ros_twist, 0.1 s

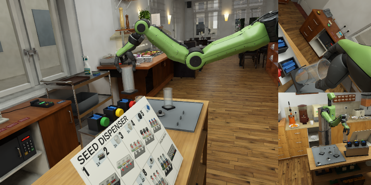R 698 -354 333, -6 -18 -98, 98 -20 -2, 51, tips 14 8 125, 23 75 126, 6 73 125, -10 43 56. Base. Camera 709 632 519, -6 -95 -30, -99 9 -8

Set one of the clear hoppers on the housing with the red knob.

twist: {linear: {x: 0.038, y: 0.060, z: 0.001}, angular: {x: 0.04, y: 0.02, z: 0.12}}
gripper: {position: 0.036}
thumb: {thumb_x: 0.000, thumb_y: 0.000, thumb_z: 0.000}
index: {index_x: 0.000, index_y: 0.000, index_z: 0.000}
middle: {middle_x: 0.000, middle_y: 0.000, middle_z: 0.000}
ring: {ring_x: 0.000, ring_y: 0.000, ring_z: 0.000}
cmd_vel: {linear: {x: 0.000, y: 0.000}, angular: {z: 0.00}}
